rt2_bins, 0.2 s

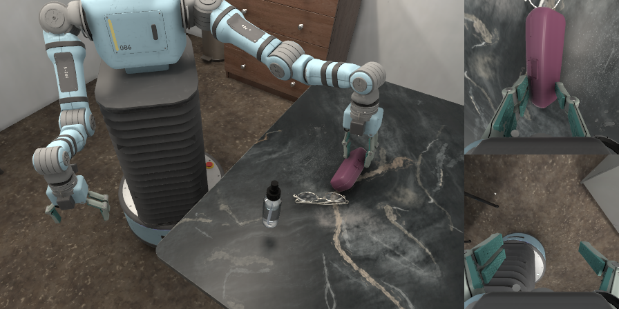R 454 -212 660, 0 0 -100, 0 -100 0, 120. L 474 559 795, 11 11 -99, -68 -72 -16, 47. Camera 1059 118 1449, -70 11 -71, 17 99 -1

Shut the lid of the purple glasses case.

0 128 128 128 128 128 128 0 128 128 128 127 127 127 176
